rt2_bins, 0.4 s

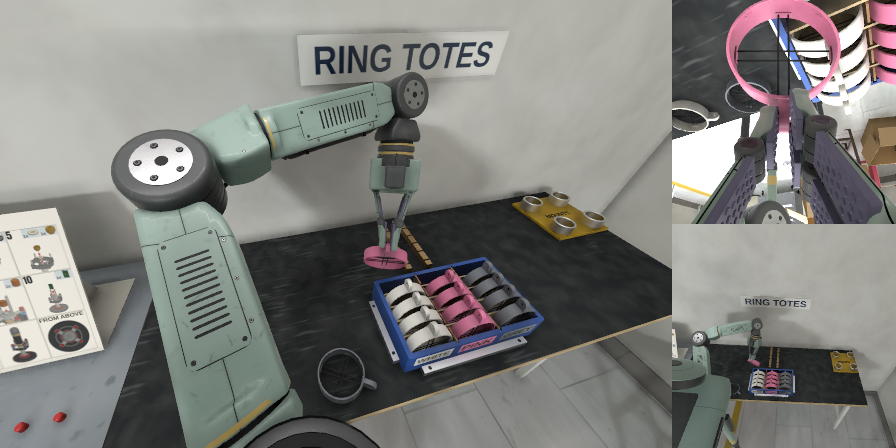R 560 -196 213, -44 14 -89, -38 -92 4, 7. Base. Head -13 40. Camera 239 -19 546, 75 -17 -64, -22 -97 0

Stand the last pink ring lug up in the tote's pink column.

0 137 53 140 149 183 186 255 128 128 128 128 128
